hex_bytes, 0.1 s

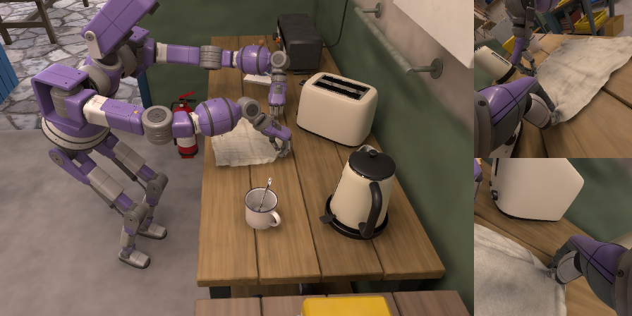R 142 812 966, 6 100 0, 100 -6 -6, 0, tips 15 44 123, 21 55 125, 4 53 124, -12 50 122. L 135 813 1182, 0 100 0, 11 0 99, 0, tips 16 -41 122, 17 -54 124, 7 -45 63, -10 -43 56. Camera 1691, -1 66 75, 100 2 0

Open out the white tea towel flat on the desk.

800800800800800800FFF8008008008008008008008008008008008007FE7F6812800800800FEB800800800800800800800800800800800800
